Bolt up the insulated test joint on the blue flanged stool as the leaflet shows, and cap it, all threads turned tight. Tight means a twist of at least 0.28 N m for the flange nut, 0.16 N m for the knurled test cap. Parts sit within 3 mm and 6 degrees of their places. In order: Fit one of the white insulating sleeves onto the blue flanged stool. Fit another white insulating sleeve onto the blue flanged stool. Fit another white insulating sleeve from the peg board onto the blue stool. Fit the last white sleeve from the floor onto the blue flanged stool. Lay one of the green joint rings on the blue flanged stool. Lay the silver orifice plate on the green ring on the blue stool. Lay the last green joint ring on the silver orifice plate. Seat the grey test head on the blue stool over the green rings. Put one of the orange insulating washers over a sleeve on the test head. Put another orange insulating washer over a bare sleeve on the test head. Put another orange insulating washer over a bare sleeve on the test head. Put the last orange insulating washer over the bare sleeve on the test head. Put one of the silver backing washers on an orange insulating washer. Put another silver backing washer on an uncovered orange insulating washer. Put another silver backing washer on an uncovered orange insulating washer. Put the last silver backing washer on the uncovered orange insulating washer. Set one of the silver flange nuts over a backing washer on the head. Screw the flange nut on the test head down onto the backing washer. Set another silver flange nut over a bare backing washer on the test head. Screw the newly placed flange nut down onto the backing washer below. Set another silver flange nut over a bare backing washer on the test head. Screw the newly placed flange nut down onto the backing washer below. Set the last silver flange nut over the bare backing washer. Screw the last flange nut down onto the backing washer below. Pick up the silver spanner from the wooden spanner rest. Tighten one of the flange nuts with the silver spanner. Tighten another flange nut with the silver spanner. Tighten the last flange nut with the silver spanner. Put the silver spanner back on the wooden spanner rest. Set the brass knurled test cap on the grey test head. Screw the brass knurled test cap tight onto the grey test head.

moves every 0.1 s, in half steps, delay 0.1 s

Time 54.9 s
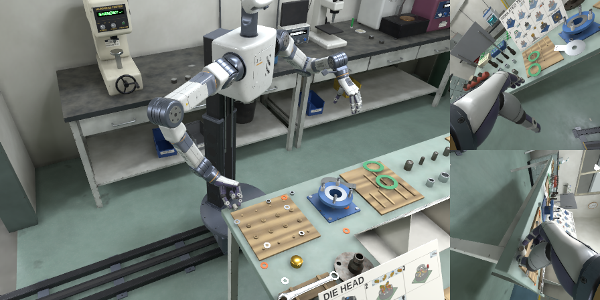C537 R505773511524576440593500537014t515526624i515568625m506543574r490540566l479539560e446659511 L643722622500600500445500584096t515512623i521394624m504394625r487393622l472396602e612711714

Rt500505500i500495500
hold
Rt500505500i500495500
Rt500504500i500494500
Rt500504500i501494500
Rt500504500i501494500
